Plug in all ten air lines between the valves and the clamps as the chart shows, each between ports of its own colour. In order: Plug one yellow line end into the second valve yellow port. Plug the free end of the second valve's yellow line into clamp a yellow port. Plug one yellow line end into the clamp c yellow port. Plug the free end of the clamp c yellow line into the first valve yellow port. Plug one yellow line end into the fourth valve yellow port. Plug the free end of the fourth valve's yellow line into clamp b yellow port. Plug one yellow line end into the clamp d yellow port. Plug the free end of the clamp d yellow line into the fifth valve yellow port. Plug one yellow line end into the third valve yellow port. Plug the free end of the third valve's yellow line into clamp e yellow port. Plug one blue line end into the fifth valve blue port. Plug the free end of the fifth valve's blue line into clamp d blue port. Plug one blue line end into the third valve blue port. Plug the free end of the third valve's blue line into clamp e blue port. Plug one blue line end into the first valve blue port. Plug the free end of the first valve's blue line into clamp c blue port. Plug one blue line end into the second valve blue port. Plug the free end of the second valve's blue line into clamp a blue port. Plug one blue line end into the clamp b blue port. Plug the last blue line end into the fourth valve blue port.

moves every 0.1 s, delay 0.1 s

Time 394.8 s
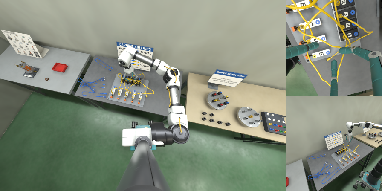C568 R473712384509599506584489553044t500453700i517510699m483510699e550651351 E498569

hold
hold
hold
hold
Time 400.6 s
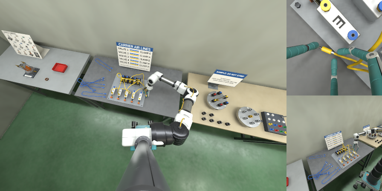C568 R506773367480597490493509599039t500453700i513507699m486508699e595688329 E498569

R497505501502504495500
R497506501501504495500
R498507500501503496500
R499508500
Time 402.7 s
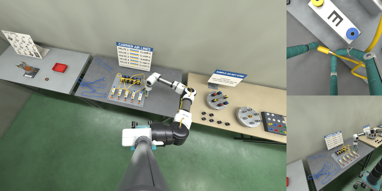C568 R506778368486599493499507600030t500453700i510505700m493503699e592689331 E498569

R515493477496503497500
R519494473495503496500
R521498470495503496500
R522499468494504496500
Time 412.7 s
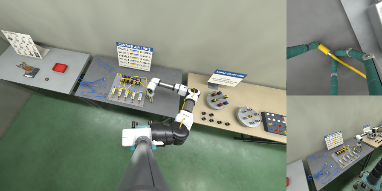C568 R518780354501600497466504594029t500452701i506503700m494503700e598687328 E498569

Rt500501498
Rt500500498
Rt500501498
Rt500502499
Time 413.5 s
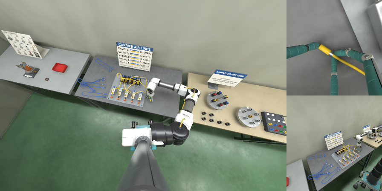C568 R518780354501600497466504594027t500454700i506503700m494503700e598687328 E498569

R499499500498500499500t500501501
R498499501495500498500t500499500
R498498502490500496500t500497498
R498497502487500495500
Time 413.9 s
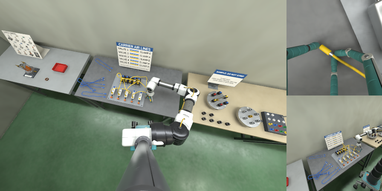C568 R518780354503600491466509594027t500454700i506503700m494503700e596687330 E498569

R497497503483500494500t500498498
R497499503481500493500t500500499
R497500503479500492500t500501501
R497500503479500492500t500501501
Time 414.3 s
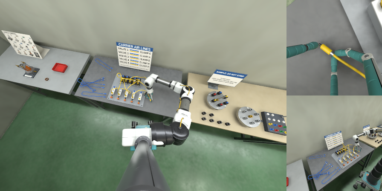C568 R518780354511595470468532589028t500452699i506503700m494503700e585688335 E498569

R497500504479500492500
R497500504479500492500
R497501503481500493500
R498501502483500493500
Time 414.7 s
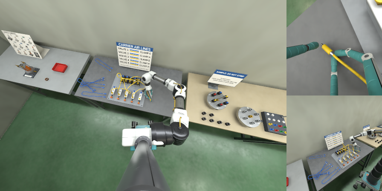C568 R518779354518584449472554579028t500453700i506503700m494503700e574690338 E498569

R498501502487500495500
R498500501490499496500
hold
hold
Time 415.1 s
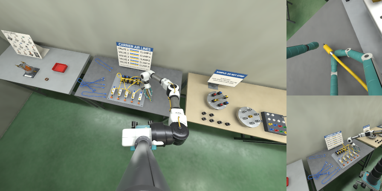C568 R518779354523574437475567570028t500453700i506503700m494503700e561693340 E498569

hold
hold
Rt500509501
Rt500507501
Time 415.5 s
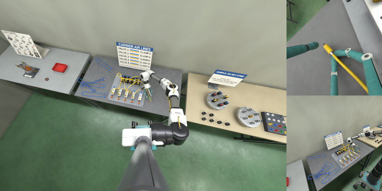C568 R518779354523573436475568569026t500455700i506503700m494503700e559693340 E498569

Rt500507501
Rt500507501
Rt500508501
Rt500508500
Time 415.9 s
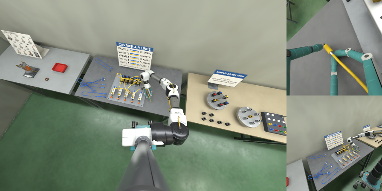C568 R518779354523574436475568569020t500465701i506503700m494503700e559693340 E498569

Rt500509500
Rt500509500
Rt500509500
Rt500510499
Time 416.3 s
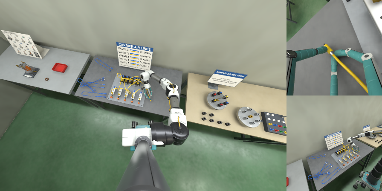C568 R518779354523574436475568569011t500478701i506504700m494503700e559693340 E498569

Rt500510498
Rt500511497i499499499
Rt500512497i498497498
Rt500511497i497495497m501498499
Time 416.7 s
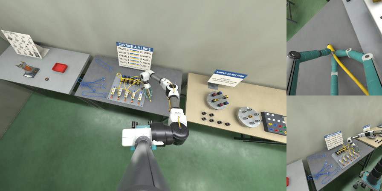C568 R518779354523574436475568569007t500487700i507506700m494505700e559693340 E498569

Rt500506498i492493497m507495497
Rt500511496i484488493m516489493
R499495499t500518493i476483488m524485488
R499487499i477484488e502491505
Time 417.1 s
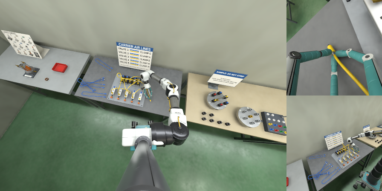C568 R518779354523573436475568569005t500487699i506505700m495503699e559693340 E498569

R499479499499501500500e505485506
R499475499e506482507
R499477499e505484506
R499485499t500511497i485488493m516492493
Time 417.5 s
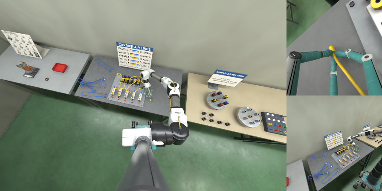C568 R518772354523573436475568569001t500490698i503505699m495501699e562688342 E498569

hold
Rt500506498i492491496m511497496
Rt500509497i490490495m513496495
Rt500502501i500495501m503502501
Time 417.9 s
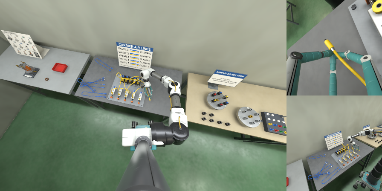C568 R518770354523573435475568569000t500491698i500505699m497498698e562686343 E498569

Rm504501501
Rt500504500i498493500
R499504499t500506500i497493499
R499512499t500507499
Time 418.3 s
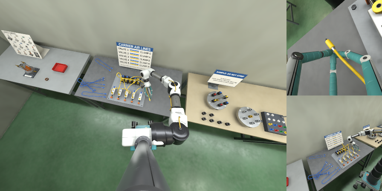C568 R518770354523573435475568569000t500490700i502506701m497499700e562686343 E498569

R499519499t500508499
R500522499t500509499
R500519499
R499511499t500506498i494493497m507498498
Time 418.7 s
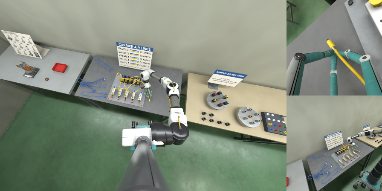C568 R518777354523573435475569568000t500493702i504505702m496501701e560689342 E498569

Rt500512494i484489492m516492493
Rt500519491i476485487m524487488
Rt500522490i472482485m528484485
hold
Rt500496499i505501499m496503499
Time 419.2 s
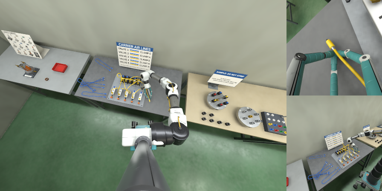C568 R518779354523573435475569569000t500496700i503504701m496502701e559691342 E498569

hold
Rt500495500i505501499m496503499
Rt500492501i506503500m494503500
Rt500492501i506503500m494504500
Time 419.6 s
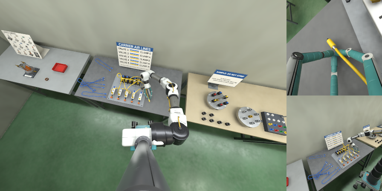C568 R518779354523573435475568569006t500491699i508505700m492505700e559691342 E498569

Rt500492501i507504501m493504501
Rt500492501i507504501m493504501
Rt500492501i508504501m493504501
Rt500492500i507504500m493504500
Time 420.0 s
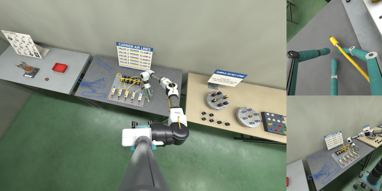C568 R518779354523573435475568569027t500479701i517510701m483510701e559691342 E498569

Rt500493500i507504500m493504500
Rt500493500i507504500m493505500
Rt500492500i508505501m492506501
Rt500492500i508507501m492508501
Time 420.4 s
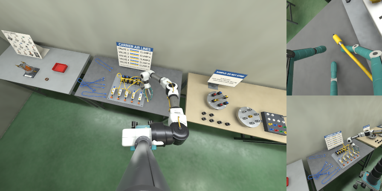C568 R518779354523573435475569569043t500470701i524513701m477512701e559690342 E498569

Rt500492500i509509502m491509502
R500498499501500500500t500492500i509510502m491510502
R500490498503500500500t500492499i508511501m492511501
R500484498506500501500
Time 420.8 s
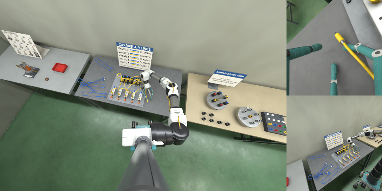C568 R518778354523573435475568569056t500460701i528515701m472515701e559690342 E498569

R500482497511500503500
R500483496515500505500t500493500i508500499m492500499
R501485494518500507500i508499499m492500499
R500489495514500506500i508501499m492501499
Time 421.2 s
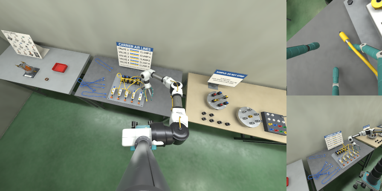C568 R518774354520582446473557577080t500451700i538524701m462524701e573684341 E498569

Ri507503499m493503499
R498498499502500501500i506504499m493504499
R498499500
Ri502501499
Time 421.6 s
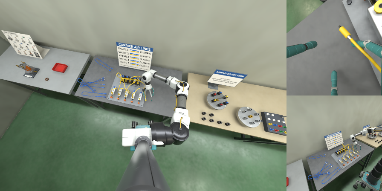C568 R518772354516588455470548583094t500449700i547527700m453527700e577683340 E498569

hold
Rt500504500i489493500m511493500
Ri490494500m510494500
Ri491494500m510494500
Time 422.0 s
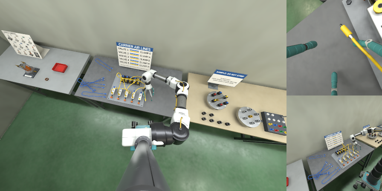C568 R518772354516588455470548582091t500449700i546527700m454527700e577683340 E498569

Ri492495500m508495500
Ri492495500m508495500
Ri492496500m508496500
Ri493496500m507496500
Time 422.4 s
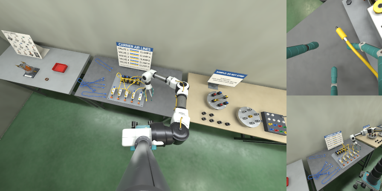C568 R518772354516588454470548582068t500452700i532518700m468518700e577683340 E498569

Ri493496500m507496500
Ri493496500m507496500
Ri493496500m507496500
Ri493496500m507496500
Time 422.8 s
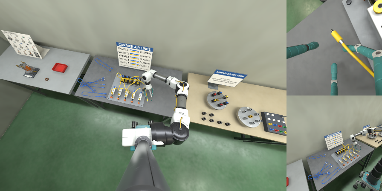C568 R518772354516588454470548582054t500452700i523514700m477513700e578683340 E498569

hold
hold
hold
hold
